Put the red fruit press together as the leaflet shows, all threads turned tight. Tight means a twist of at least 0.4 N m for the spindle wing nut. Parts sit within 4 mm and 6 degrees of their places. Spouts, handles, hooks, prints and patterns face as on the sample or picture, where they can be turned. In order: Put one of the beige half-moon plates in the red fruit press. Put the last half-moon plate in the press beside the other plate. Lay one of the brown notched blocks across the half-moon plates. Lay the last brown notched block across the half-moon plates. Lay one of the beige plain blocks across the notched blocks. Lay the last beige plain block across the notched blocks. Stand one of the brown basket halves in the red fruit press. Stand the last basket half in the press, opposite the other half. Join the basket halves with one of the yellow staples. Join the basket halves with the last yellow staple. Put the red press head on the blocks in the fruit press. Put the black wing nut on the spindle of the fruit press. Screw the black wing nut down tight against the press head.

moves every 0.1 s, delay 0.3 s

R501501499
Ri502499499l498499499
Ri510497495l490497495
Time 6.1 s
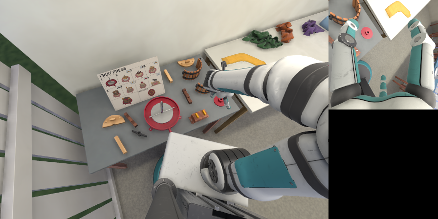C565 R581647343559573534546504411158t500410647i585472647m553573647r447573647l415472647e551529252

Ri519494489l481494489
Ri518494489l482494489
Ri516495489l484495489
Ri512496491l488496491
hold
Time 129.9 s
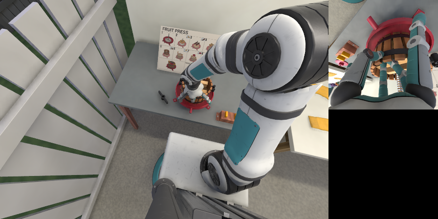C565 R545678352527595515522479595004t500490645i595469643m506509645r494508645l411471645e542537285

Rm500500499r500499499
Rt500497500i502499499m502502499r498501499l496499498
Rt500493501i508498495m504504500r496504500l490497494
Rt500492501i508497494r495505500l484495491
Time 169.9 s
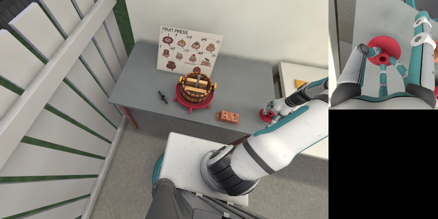C565 R661693329500600500430500572029t500478646i597469642m512518646r486519647l407470644e603558288

R496495501i502499498
R490488503501502499500
R482479506501505499500
R474470509502507499500
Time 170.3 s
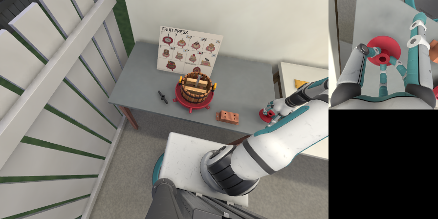C565 R661693329500600500431500572029t500478646i594469644m512517646r486519647l411471645e603558288

R469464511502508498500
R467462511502508498500
R467461511503508498500
R467461512503508499500
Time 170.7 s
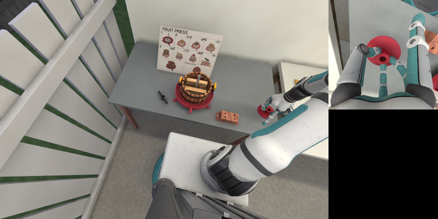C565 R652683332502600502437499577029t500478646i594469644m512517646r486519646l411471645e596551286

R467461512503509499500
R467461512503509499500
R465464513503509499500r508485492
R463470514502509500500
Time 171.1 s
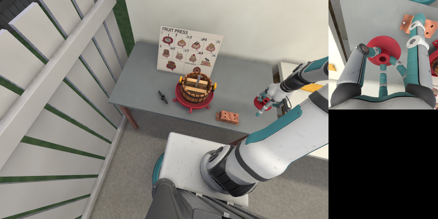C565 R638666338506600506447498585029t500478646i594469644m512517646r486519646l411471645e581540280

R460477515501510501500
R457485516500511502500
R454491517500512502500
R453495518499513502500
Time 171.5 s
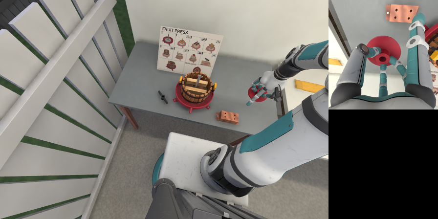C565 R622651345508599508460496591028t500478646i594469644m512517646r486519646l411471645e568534272

R452496518499513503500
R452496518499513503500
R452495518500513502500
R452495519500513502500
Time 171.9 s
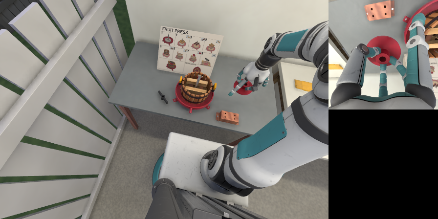C565 R602648353508600506478496598028t500478646i594469644m512517646r486519646l411471645e561532271

R453495519499513502500
R453496518498512502500
R453496518499512502500
R453496518499513502500
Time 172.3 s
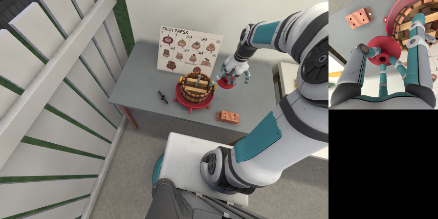C565 R580646361506600503498497600028t500478646i594469644m512517646r486519646l411471645e557533273

R458498516499512502500
R466502513500509502500
R477505508500506501500
R488506504500504501500m494488494r507485492
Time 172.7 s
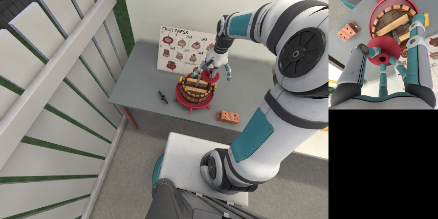C565 R559645370504600499518500598028t500478646i594469644m512517646r486519646l411471645e553534279

R496505501
hold
hold
hold
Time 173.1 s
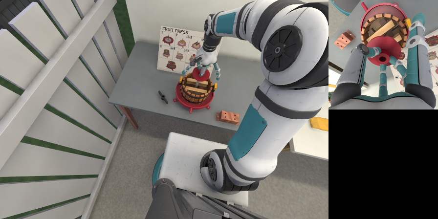C565 R550647373503600498526501597029t500478646i594469644m513517646r486519646l411471645e550536284

hold
hold
R502499498
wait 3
R501501499
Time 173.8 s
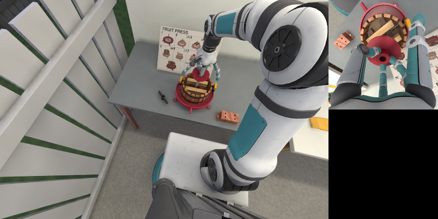C565 R550648373503600499526501597029t500478646i594469644m513517646r486519646l411471645e550536285

R501503499500501501500
R500505498
R500505498t499517491r507484491
R501505498
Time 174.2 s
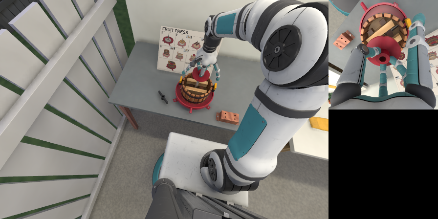C565 R550648373503600499526501597029t500478646i594469644m513517646r486519646l411471645e550536285

R501504499
R501503499
R501502499
hold
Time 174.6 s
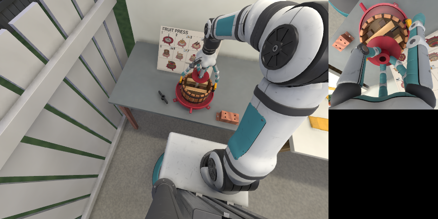C565 R550651373502600499527501596028t500478646i594469644m513517646r486518646l411471645e550537286

hold
hold
R500504499
R500511499
R501518498
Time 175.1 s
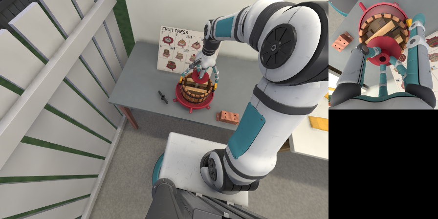C565 R550652373502600499527501596028t500478646i594469644m513517646r486518646l411471645e550537287

R501522499
R501523499
R501524498
R501522498501500500500
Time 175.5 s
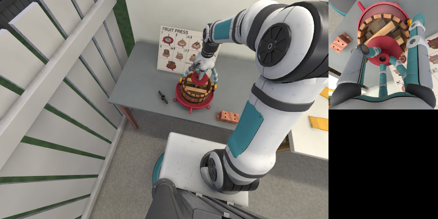C565 R550657373502600499527501596028t500478646i594469644m513517646r486518646l411471645e550538289

R500519499
R500514499
R501509499
R501505499
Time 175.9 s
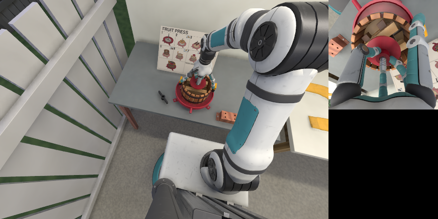C565 R550667373502600499527501596028t500478646i594469644m513517646r486518646l411471645e550541295

R501503499
hold
hold
R500501498t499513493i504499497m495492495r505488493
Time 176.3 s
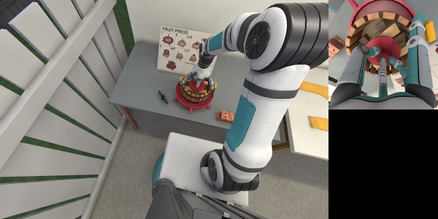C565 R550673373502600499527500596028t500478647i594469644m513517646r486518646l411471645e550543297

Rt500504498i501500499m498497498r502496498
Rt500499500i501500500m501500500r500501500
Ri501500500m501500500
Rt500499500m501500500r499500500
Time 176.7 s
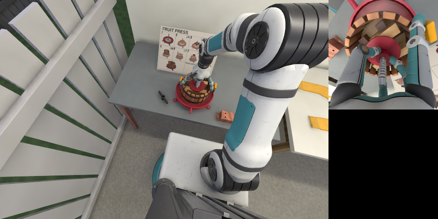C565 R550673373502600499527500596029t500478646i594469643m512517646r486518646l410471644e550543298

Rm501501500r499500500
Rt500497500i504499497m502503500r498502500l496498498
Rt500493500i506498496m504506500r496505500l491497495
Rt500494500i512496492l482494489
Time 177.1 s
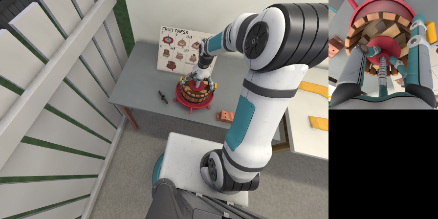C565 R550673373502600499527500596033t500475647i594469644m514519647r485520647l410471644e550543298

Rt500497500i515495489r498503500l486495490
Ri511497492l489496492
Ri505498496l493498494
R501499499i504499496
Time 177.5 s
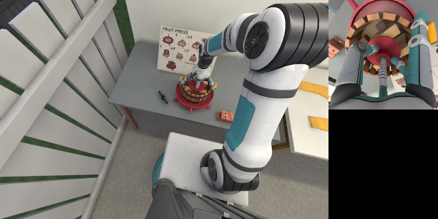C565 R550673373502600499527500596044t500469647i599468641m517524647r482524647l398467638e550543298

R501495499i504499496l496499497
R501490499
R501485499
R501481499t500499500m501501500r500501500
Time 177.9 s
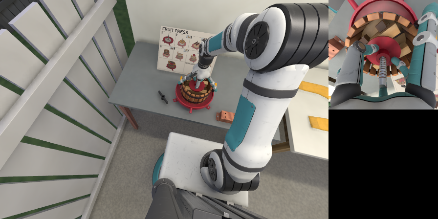C565 R550673373502600499527500596045t500470647i607465635m518525647r482525647l389464631e550543298

R500479499t500496500m502503500r498503500
R500477499
R499469499
R497464499501502501500
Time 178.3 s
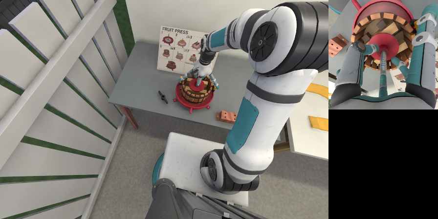C565 R550665373502600499527500596046t500469647i607466635m518525647r482525647l387463629e550541294

R490467497502505501500
R481475496503508501500
R472486496505511502500
R465495495506514504500
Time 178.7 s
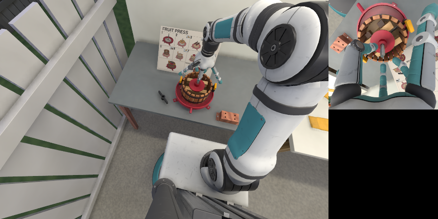C565 R549651373501600501529499596052t500466647i607466635m520527647r480528647l387463629e550537287

R462500494507515504500
R462501494507515504500
R462502494506515505500
R463506495505515505500
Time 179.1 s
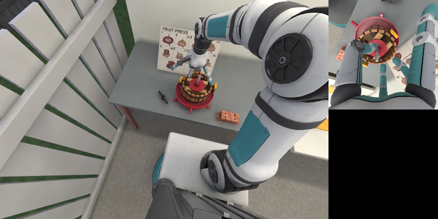C565 R535646372498600508546493588053t500466647i607466635m520528647r480528647l387463629e548534279

R467515496503513504500
R472525496501511503500
R478535497498509502500
R482543498495508501500
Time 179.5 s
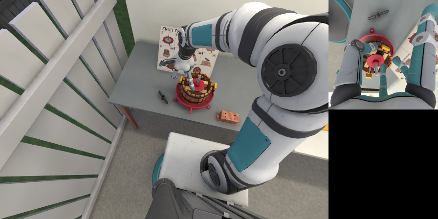C565 R518648370496598518566490575053t500466647i607466635m520528647r480528647l387463629e544533276

R483548498494507500500
R483549497494507499500
R483548498494507499500
R484547498494506500500
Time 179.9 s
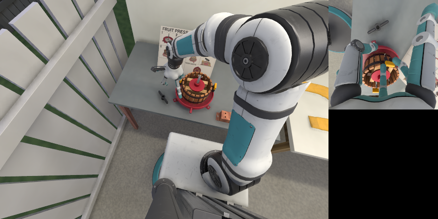C565 R508664369496599513576494565053t500466647i607466635m520528647r480528647l387463629e538537285

R486545497495505500500
R489540497496505499500
R492530498497504499500
R495520499
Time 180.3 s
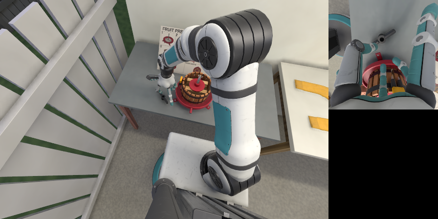C565 R500686368499600504582499558053t500466647i607466635m520528647r480528647l387463629e530548300

R499510499
hold
hold
hold
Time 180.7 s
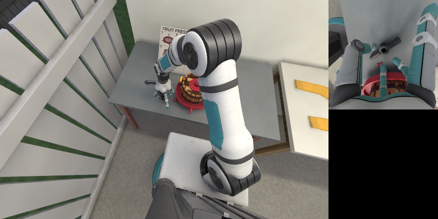C565 R497697368500600500584500554053t500466647i607466635m520528647r480528647l387463629e524557308

R500504499
R500509499
R500514500
R501516500
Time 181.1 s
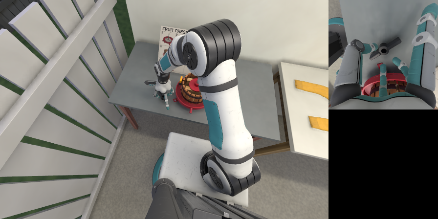C565 R497698368500600500584500554053t500466647i607466635m520528647r480528647l387463629e524557309

R501515499
R501513499
R501510499
R500506500
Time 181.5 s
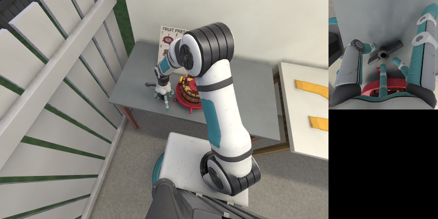C565 R497704368500600500584500554053t500466647i607466635m520528647r480528647l387463629e523561312

hold
hold
Rt500503500i506498494m499498500r502498500
Rt500506500m497495500r503495500
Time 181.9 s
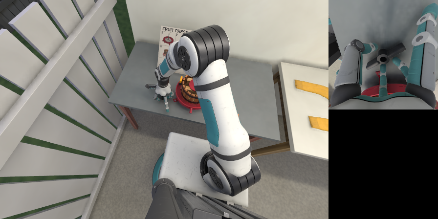C565 R497707368500600500584500554053t500466647i607466635m520528647r480528647l387463629e522563314

Rr503495500
Rt500506500m497495500r503495500
Rt500506500m497495500r504495500
Rt500506500m496496500r504495500
Rt500506500m496495500r504495500
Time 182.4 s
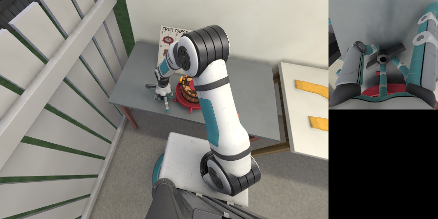C565 R497707368500600500584500554043t500471647i608465634m517524647r482524647l387463629e522563314

Rt500506500m496495500r504495500
Rt500506499m497495499r504495499
Rt500507497m496495497r504495497
R501501499t500518488i502499498m490486490r510486490l503501503
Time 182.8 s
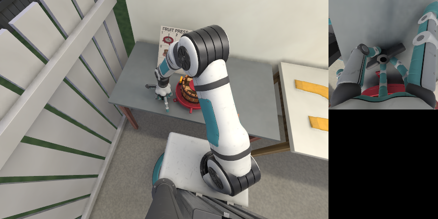C565 R497707368500600500584500554030t500478647i608465633m513519647r486519647l387463629e522563314

Rt500529480i499500501m484478483r516478483l506502505
R501500499t500531477i496501503m483476481r517476481l507502506
R501496499t500530478i495501504m484477482l506502505
R500491499i495502504l506502505
R500483499t500529479i495502504l506502505
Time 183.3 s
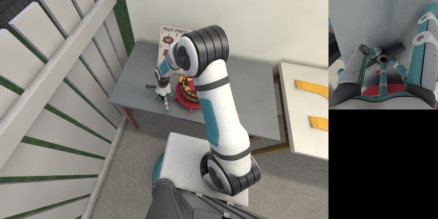C565 R497708368500600500584500554025t500480646i607465634m512517646r488517647l390464631e522564314

R500476499i497501502l506502504
R501475499
R501479499
R501487499t500529480i501500499r515475481l504501502
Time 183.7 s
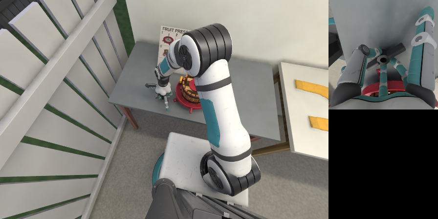C565 R497704368500600500584500554024t500481646i602467639m512517646r489517647l397466638e523561312

Rl505502503
Rl506502503
hold
R501498500m485476482l504501502
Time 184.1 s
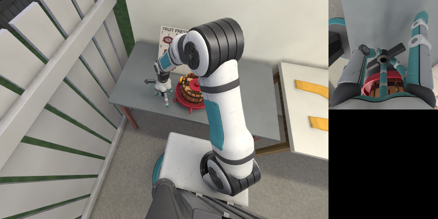C565 R497695368500600500584500554024t500481646i597469642m512517646r488517647l402468641e525556308

R504490500501496501500l504501502
R507480500502490501500
R512469499502485500500
R515460499503480500500
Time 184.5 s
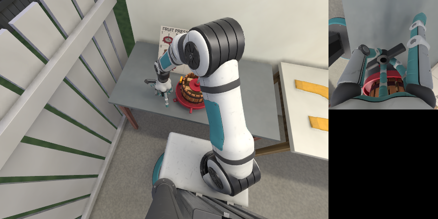C565 R497695368500600500584500554024t500481646i595469643m512517646r488517647l408470644e525556308

R517454500504477500500
R518452501504476500500
R518452500504476499500
R519452501504476499500
